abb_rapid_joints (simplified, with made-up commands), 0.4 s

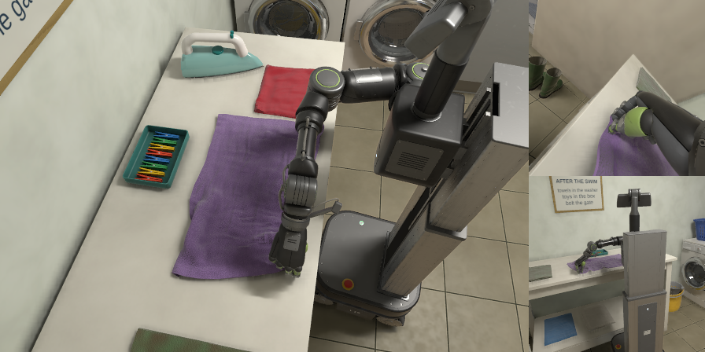R joints 95 -19 87 80 -89 -49 4, 253 362 641, 3 1 -100, -10 99 1, 2, tips 17 44 113, 25 67 113, 7 57 116, -12 48 55, -26 45 51. Torso joints 689. Camera 191 685 1560, 20 -51 -84, -95 -32 -3
MoveAbsJ [95.4,-19.0,87.5,80.5,-89.0,-49.3,4.4], v10, fine, tool0;
g_MoveTo 1.7;
Set_thumb [17.1,44.2,113.0];
Set_index [24.5,67.3,113.1];
Set_middle [7.2,57.0,116.4];
Set_ring [-12.1,47.6,55.0];
Set_little [-25.6,45.1,51.0];
Set_torso [688.8];

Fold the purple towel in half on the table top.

MoveAbsJ [97.6,-16.7,92.1,81.7,-86.8,-53.5,3.3], v100, fine, tool0;
g_MoveTo 0.0;
Set_thumb [20.9,73.4,98.3];
Set_index [24.5,64.5,112.5];
Set_middle [4.3,36.5,105.8];
Set_ring [-12.1,47.0,55.2];
Set_little [-25.4,45.1,51.1];
Set_torso [686.6];
